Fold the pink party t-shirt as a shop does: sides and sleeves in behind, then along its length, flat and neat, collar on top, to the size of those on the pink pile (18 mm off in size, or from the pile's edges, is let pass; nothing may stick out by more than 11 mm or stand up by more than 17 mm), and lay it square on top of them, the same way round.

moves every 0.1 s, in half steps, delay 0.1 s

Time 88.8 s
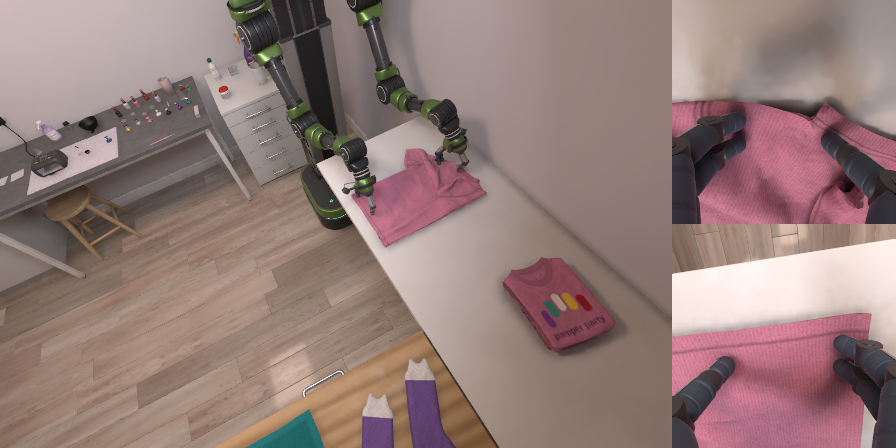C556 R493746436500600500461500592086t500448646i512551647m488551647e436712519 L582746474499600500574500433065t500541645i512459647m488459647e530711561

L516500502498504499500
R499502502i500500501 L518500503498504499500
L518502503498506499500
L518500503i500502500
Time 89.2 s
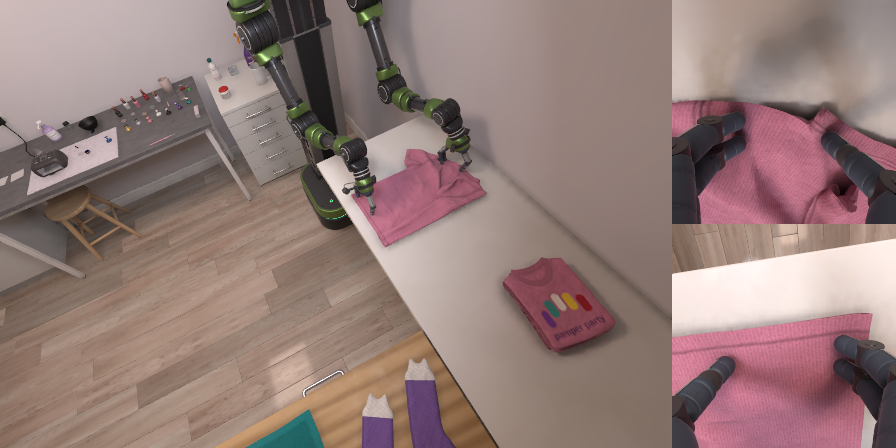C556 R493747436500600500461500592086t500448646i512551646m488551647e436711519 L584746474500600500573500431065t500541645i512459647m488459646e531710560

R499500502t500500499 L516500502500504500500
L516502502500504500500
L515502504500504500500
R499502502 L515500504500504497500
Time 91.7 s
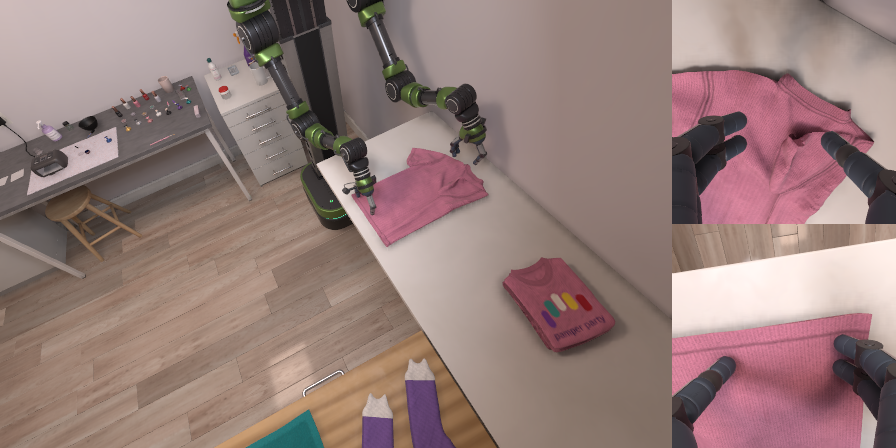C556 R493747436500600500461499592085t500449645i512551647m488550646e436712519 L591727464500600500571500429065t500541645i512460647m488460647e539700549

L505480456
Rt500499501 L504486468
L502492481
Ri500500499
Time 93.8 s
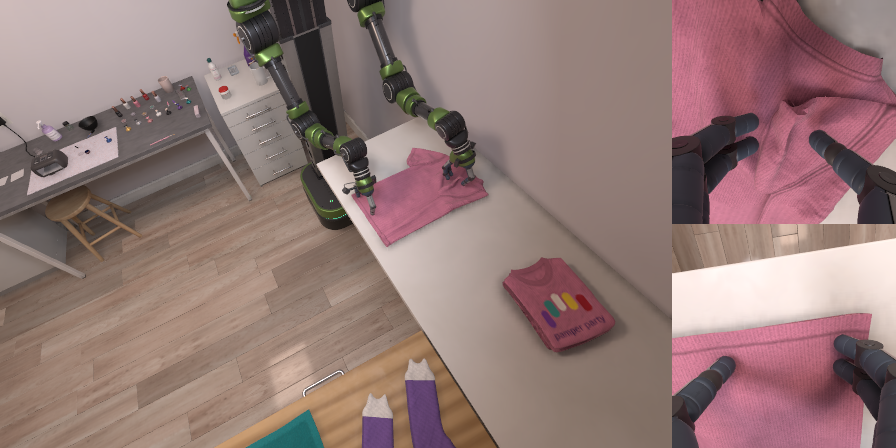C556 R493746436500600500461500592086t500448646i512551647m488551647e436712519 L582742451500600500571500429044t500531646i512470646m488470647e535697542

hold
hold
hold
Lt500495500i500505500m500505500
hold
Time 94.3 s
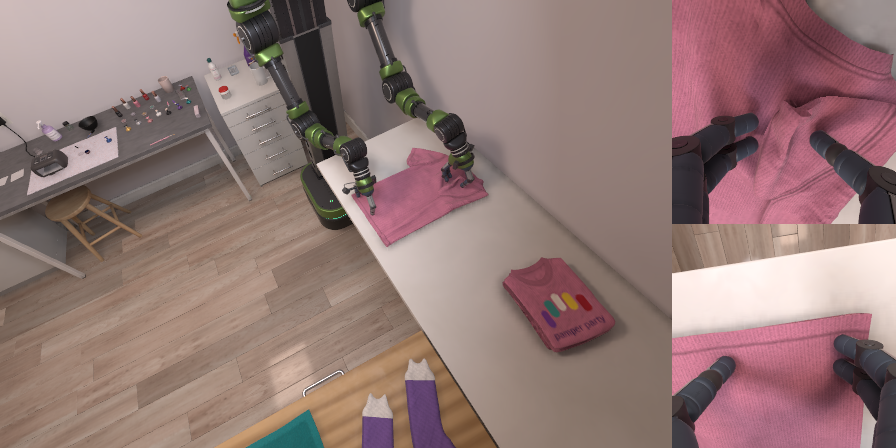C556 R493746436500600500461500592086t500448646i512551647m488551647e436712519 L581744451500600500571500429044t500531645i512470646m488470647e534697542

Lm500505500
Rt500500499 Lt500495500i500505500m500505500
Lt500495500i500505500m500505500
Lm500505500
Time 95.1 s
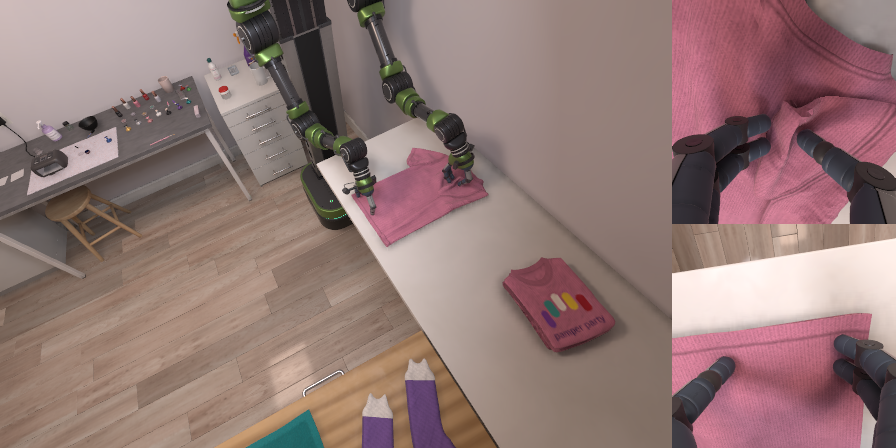C556 R493747436500600501461499592086t500448645i512551647m488551647e436712519 L581744451500600500571500429021t500519645i512481646m488482647e534697542

Lt500495500m500505500
Li500504500m500505500
Lt500495500i500505500m500505500
Ri500499500 Lt500495500m500505500
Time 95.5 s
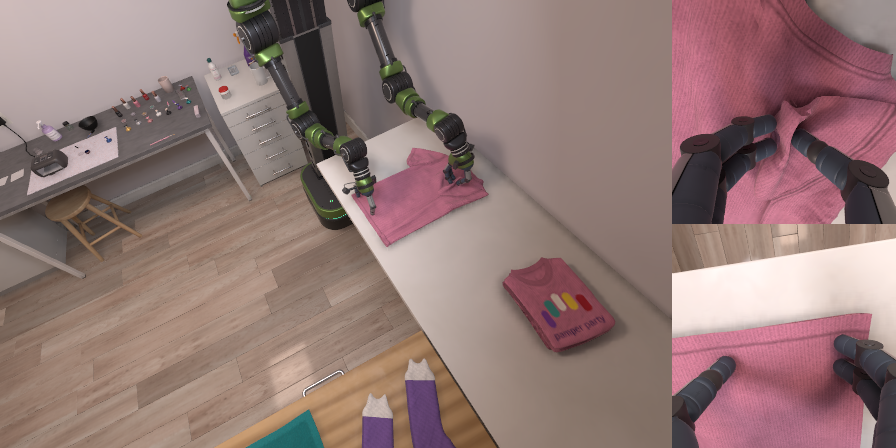C556 R493746436500600500461500592086t500448646i512551647m488551647e436712519 L581744451500600500571500429011t500514645i512485646m488488647e534697542

Li500505500m500505500
Lt500495500i500505500m500506500
Lt500495500i500505500m500506500
Lt500495500i500505500m500506499
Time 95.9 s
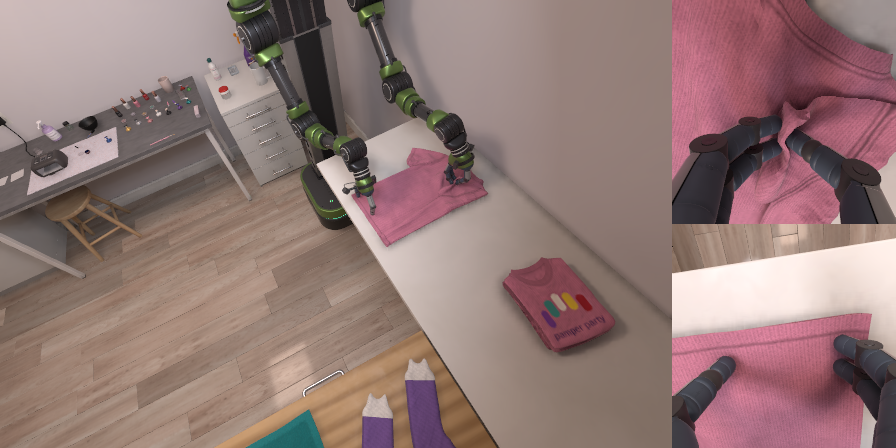C556 R493746436500600500461500592086t500448646i512551647m488551647e436712519 L581744451500600500571500429001t500509646i512491647m488493647e534697542

Lt500494500i500506500m500507499
Lt500498499i500506499
Li500507499m500504499
Lt500489495i500508496m500509495
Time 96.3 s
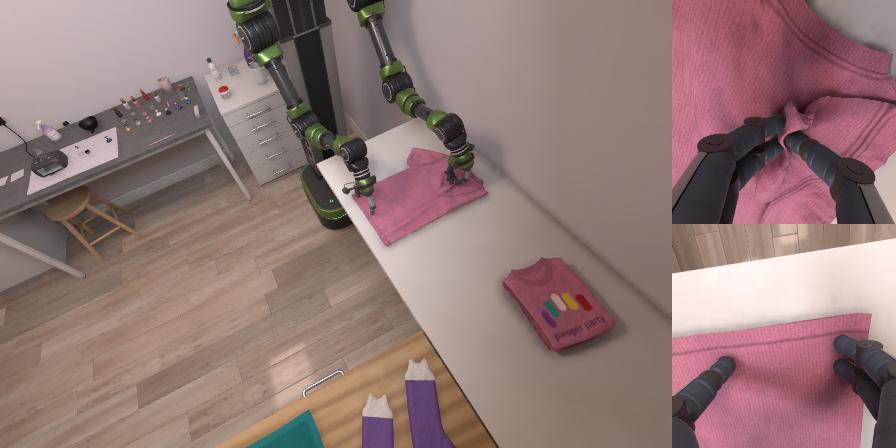C556 R493746436500600500461500592086t500448646i512551647m488551647e436712519 L581744451500600500571500429000t500509647i512493648m488494649e534697542

Lt500476487i500516491m500519490
Rt500500499 Lt500466478i500524485m500527484
Lt500464475i500527483m500529482
Lt500465476i500526484
Rt500499500
hold
hold
Rt500500501
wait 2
Ri500500501
Ri500500501
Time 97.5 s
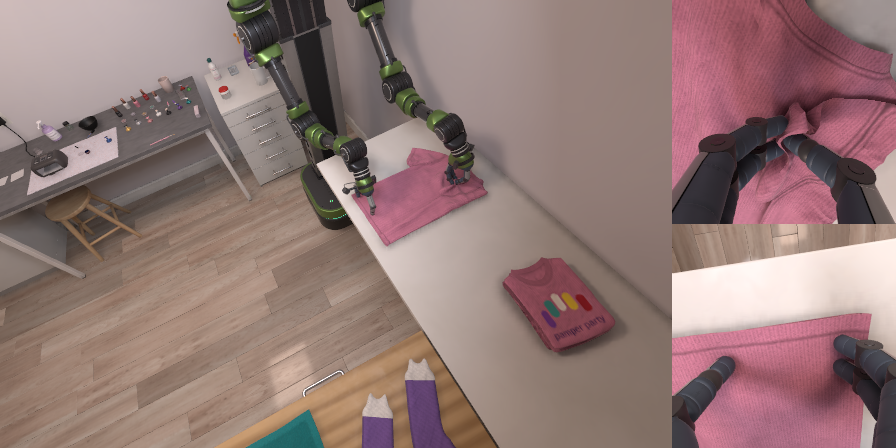C556 R493746436500600501461499592086t500448646i512551647m488551647e436712519 L581744451500600500571500429000t500507646i512495646m488495647e534697542

Ri500500501
Ri500500499
Ri500501500m500499500
Rt500504500i500498500m500496500
Rt500508500i500494500m500493500
Rt500509500
Rt500506500m500495500
Rt500504500i500495500m500495500
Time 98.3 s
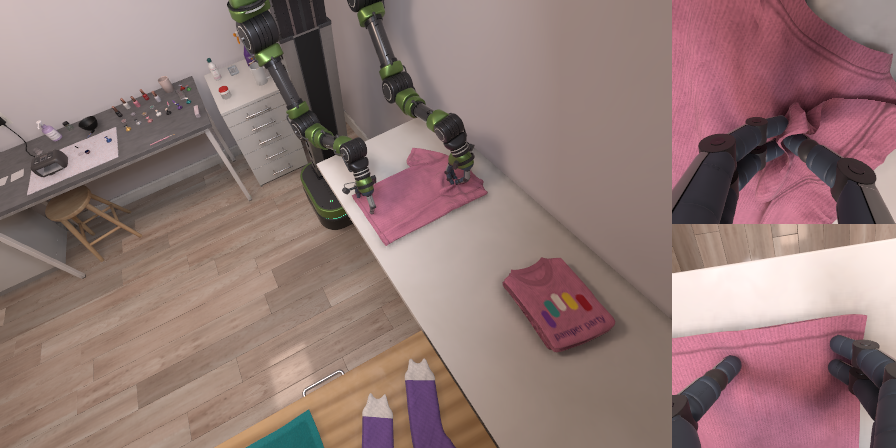C556 R493746436500600500461500592075t500454646i512547647m488546647e436712519 L581744451500600500571500429000t500507646i512495646m488495647e534697542

hold
hold
hold
Ri500498500m500498500
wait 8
L499496502
Rt500498500i500502500m500503500 L499492502
Rt500494500i500506500m500507500 L498484503502498501500
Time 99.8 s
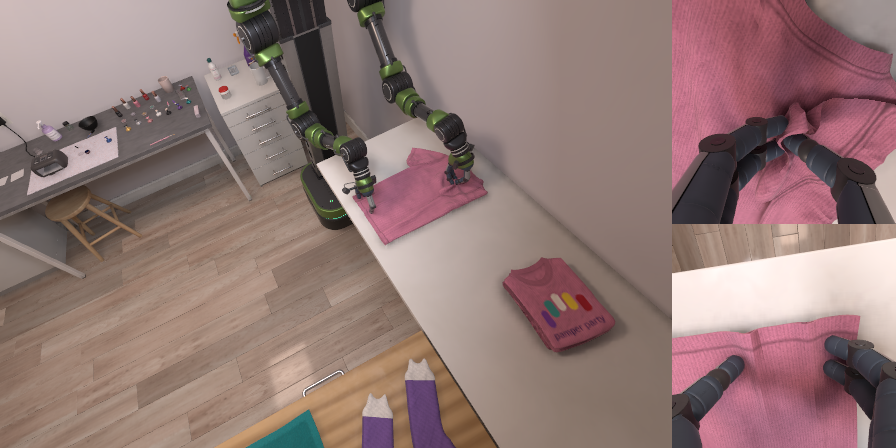C556 R493746436500600500461500592069t500456646i512543646m488542646e436712519 L581744451500600500571500429000t500507646i512495646m488495647e534697542

Rt500492500i500508500m500509500 L496480502504498501500
Rt500492500i500508500m500509500 L495476504506496502500
Rt500494499i500507500m500507500 L494474505508496503500
Rt500495499m500505500 L492474507508492506500
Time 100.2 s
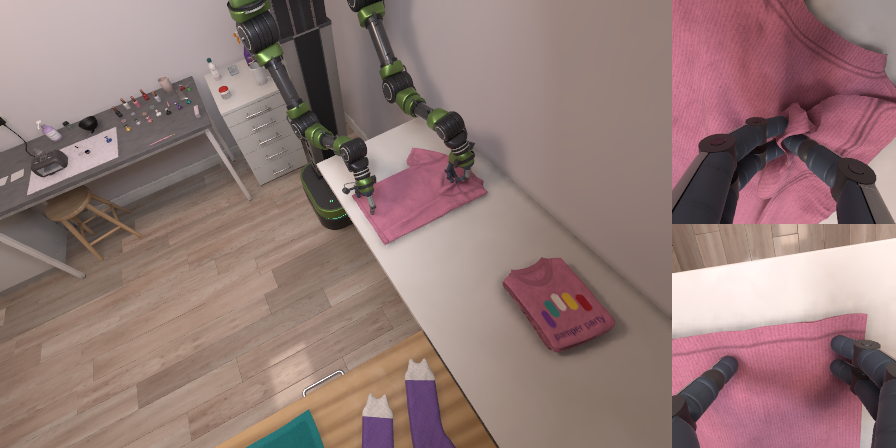C556 R493746436500600500461500592081t500450646i512548646m488548646e436712519 L581742451500600501572501430000t500507646i512495646m488495647e535696541

L491478508508490506500
Rt500498500 L489482512507486508500
L488484513507486508500
L486486515508486509500
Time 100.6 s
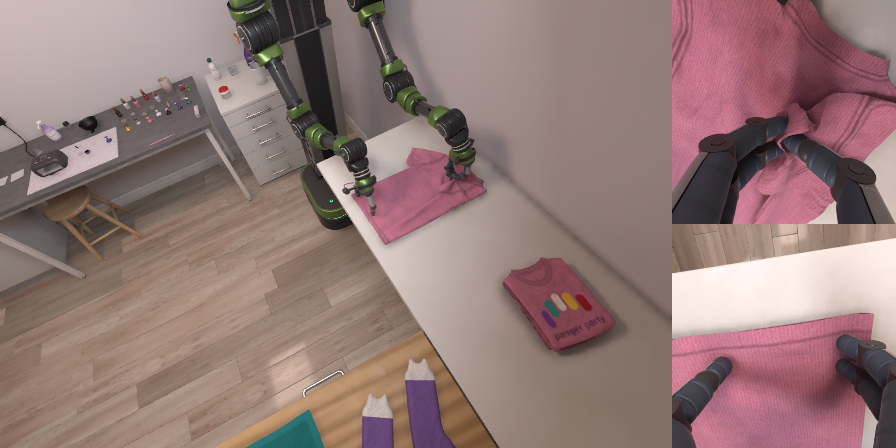C556 R493747436500600501461499592091t500445645i512553646m488553646e436712519 L580737452496600506575507435000t500507646i512495646m488495647e535694539

Rt500501500m500501500 L486488515507488508500
Ri500500501m500500501 L488492513505490506500
Rt500506501i500496501m500496501 L490496510505492504500
Rt500510501i500493501m500493501 L492498507
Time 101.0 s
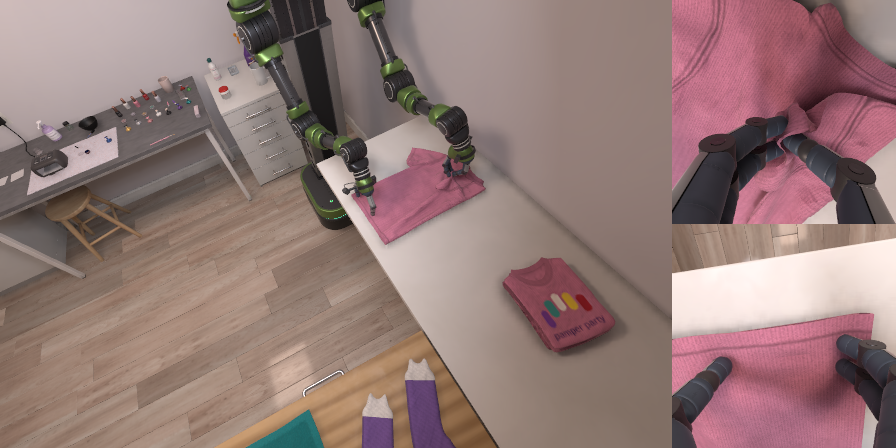C556 R493747436500600501461499592091t500445645i512553646m488553647e436712519 L578736454490599510580513441000t500507646i512495646m488495647e535693538

Rt500510501i500492500m500492500 L496498505502498501500
Rt500507500
Ri500495500m500495500 L499498502
Rt500503500i500495500m500496500
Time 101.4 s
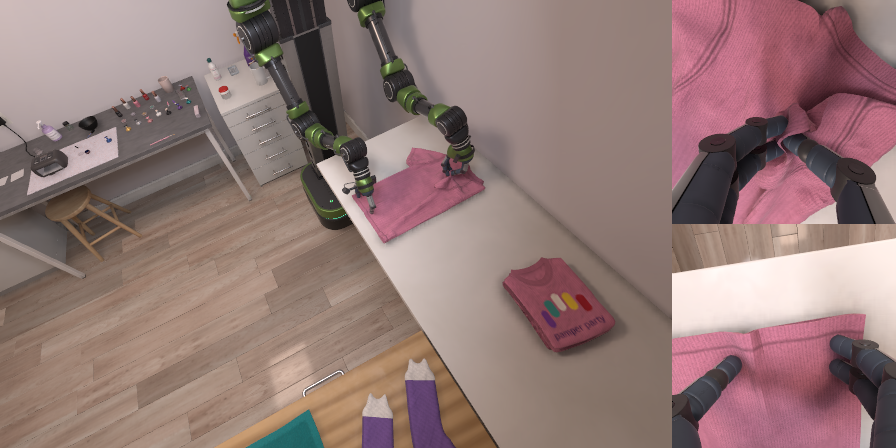C556 R493746436500600500461500592075t500454646i512547647m488547647e436712519 L577736455489599511581515443000t500507646i512495646m488495647e535692538

Ri500496500
hold
Rm500498500
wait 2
L499502502
L499504502
L499510502500498500500
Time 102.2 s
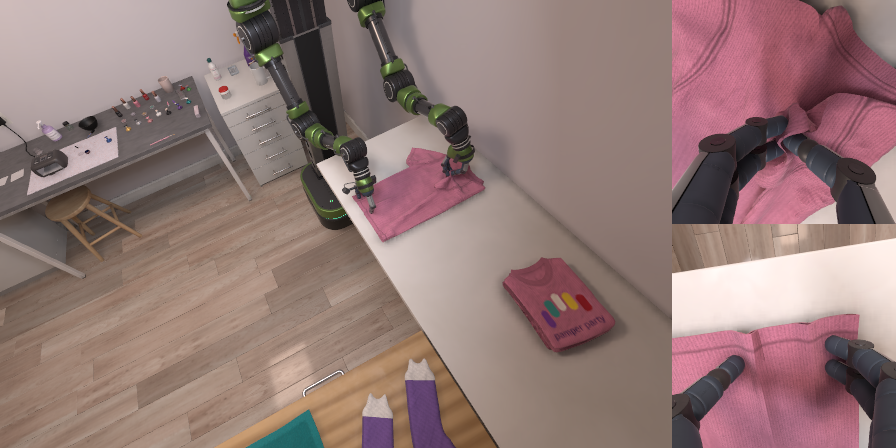C556 R493746436500600500461500592070t500456646i512543647m488544647e436712519 L577736455489599511581515443000t500507646i512495646m488495647e535692538

L500512500
Rt500500499 L501516498
L502516497497500498500
L506516495495502496500
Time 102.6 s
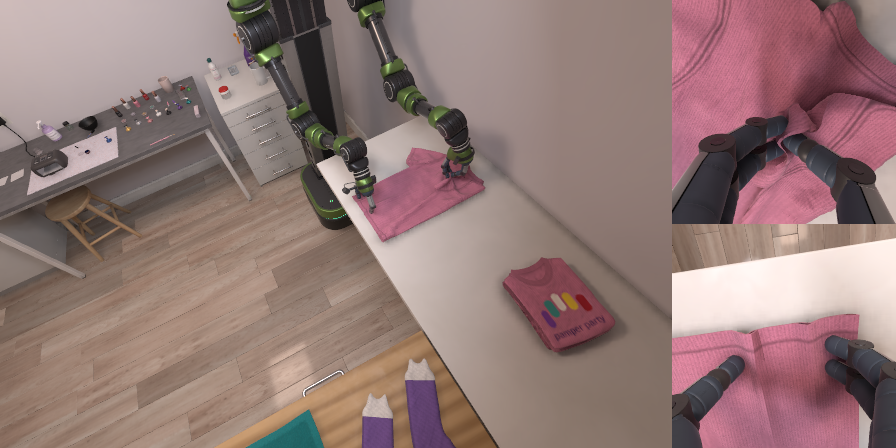C556 R493746436500600500461500592070t500456645i512543647m488544647e436712519 L577738455489599511581515444000t500507646i512495646m488495647e535692538

L508516493494502495500
L509514492495502494500
Rt500501501 L509514492495502494500
L507514490493504492500
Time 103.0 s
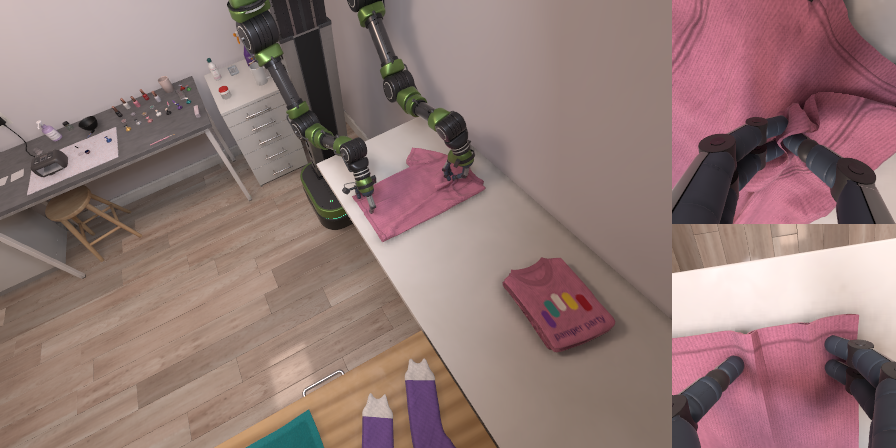C556 R493746436500600501461499592070t500456645i512543647m488544647e436712519 L579741453492599508581511442000t500507646i512495646m488495647e535693538

L507512490492504491500
L509512492490504490500
L509508492490504490500
L506506492492504494500
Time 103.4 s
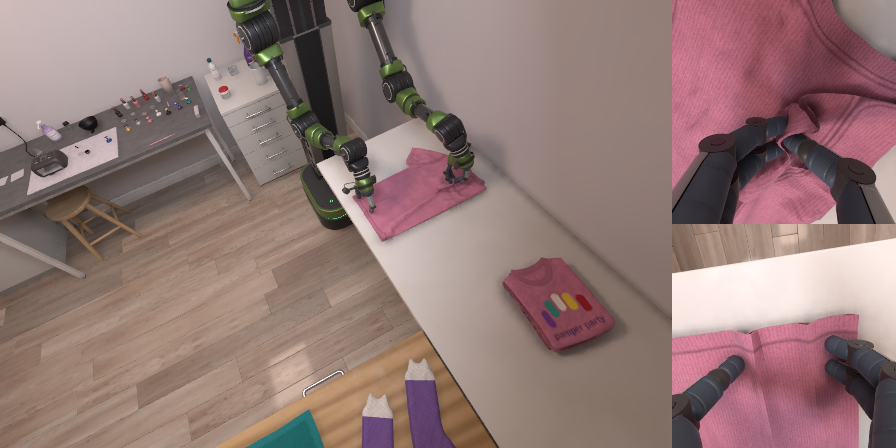C556 R493746436500600500461500592070t500456646i512543647m488544647e436712519 L580744451497600503580504440000t500507646i512495646m488495647e534694539

L504504495494502495500
L501504498
hold
L500500500
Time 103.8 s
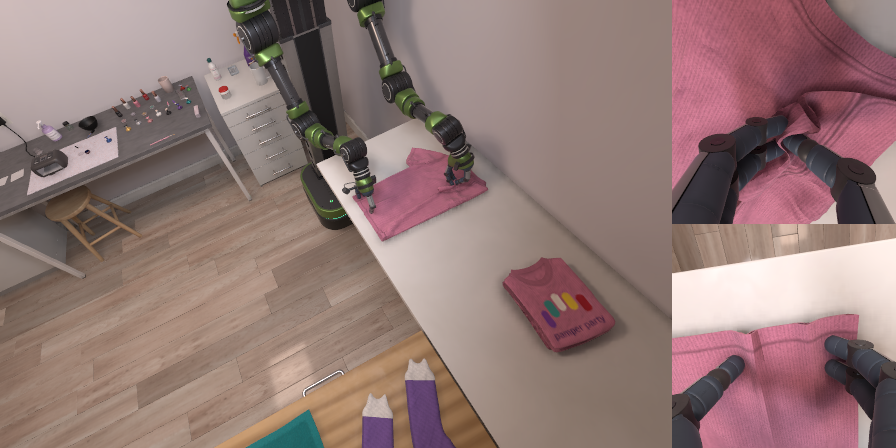C556 R493746436500600500461500592070t500456646i512543647m488544647e436712519 L581744450500600500579500439000t500507646i512495646m488495647e534696541

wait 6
R499498502
hold
hold
Rm500499500
R499500502 L499498502498500499500t500468478i500524486m500527484
Rt500497500i500503500m500503500 L498498503495502494500t500483489i500510493m500512492
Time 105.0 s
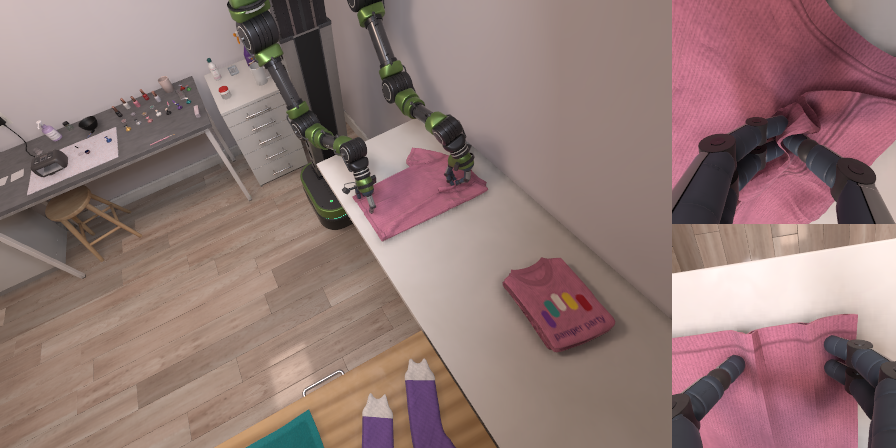C556 R493746436500600500461500592069t500457646i512543647m488543647e436712519 L581745450500600500579500439000t500507646i512495646m488495647e534696541

Rt500492500i500508500m500508500 L499498502493502490500t500509498i500487499m500488498
Rt500489500i500511500m500510500 L499498502493504490500t500524500i500475500m500477499
Rt500490500i500510500m500509500 L500498500496504492500t500528501i500472501m500472500
Rt500493499i500507499m500507499 L501498498495506494500t500521501i500481501m500480501
